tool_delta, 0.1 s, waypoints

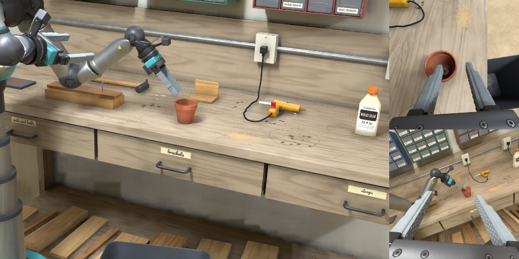R -282 307 1325, 48 14 87, 77 40 -49, 80. L -37 538 1736, 64 76 -13, -20 0 -98, 42. Camera 661, 2 36 93, 100 -5 0

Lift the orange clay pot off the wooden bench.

R500500500 L494498522500501500500
